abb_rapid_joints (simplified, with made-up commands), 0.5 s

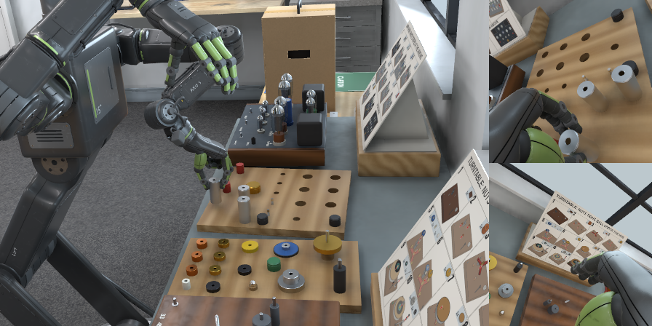R joints 130 65 -85 106 -93 104 -128, 422 -339 452, 0 0 -100, 97 -26 0, 96, tips 15 -12 123, 21 106 124, 4 106 125, -13 107 122, -28 104 102. L joints 90 5 -111 122 56 -102 144, 346 -1 83, 0 -2 -100, -91 -40 0, 20, tips 15 -29 124, 24 -63 126, 7 -64 125, -10 -40 62, -21 -40 55. Torso joints 442. Base. Camera 650 -1253 735, -16 89 -42, 99 14 -7
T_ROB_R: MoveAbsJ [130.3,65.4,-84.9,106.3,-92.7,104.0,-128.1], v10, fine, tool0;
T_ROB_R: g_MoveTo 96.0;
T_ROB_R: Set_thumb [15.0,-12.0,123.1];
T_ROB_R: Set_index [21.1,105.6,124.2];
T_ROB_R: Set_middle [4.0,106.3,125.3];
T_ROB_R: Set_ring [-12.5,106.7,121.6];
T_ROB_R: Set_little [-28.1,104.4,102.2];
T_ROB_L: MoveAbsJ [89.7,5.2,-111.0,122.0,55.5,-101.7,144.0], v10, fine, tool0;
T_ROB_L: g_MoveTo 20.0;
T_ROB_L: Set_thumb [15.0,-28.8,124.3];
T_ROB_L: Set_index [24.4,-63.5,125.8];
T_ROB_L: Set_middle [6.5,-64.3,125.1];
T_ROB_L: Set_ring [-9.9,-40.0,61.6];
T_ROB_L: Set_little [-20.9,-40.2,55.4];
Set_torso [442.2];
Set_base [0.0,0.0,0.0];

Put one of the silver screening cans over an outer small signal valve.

T_ROB_R: MoveAbsJ [130.3,65.4,-84.9,106.2,-92.7,104.0,-128.1], v10, fine, tool0;
T_ROB_L: MoveAbsJ [97.2,22.6,-109.8,133.5,60.0,-102.4,142.9], v300, fine, tool0;
T_ROB_L: g_MoveTo 5.2;
T_ROB_L: Set_thumb [16.8,-48.2,118.6];
T_ROB_L: Set_index [22.3,-52.3,122.5];
T_ROB_L: Set_middle [6.2,-55.2,121.8];
T_ROB_L: Set_ring [-9.8,-40.9,57.3];
T_ROB_L: Set_little [-21.2,-40.7,51.9];
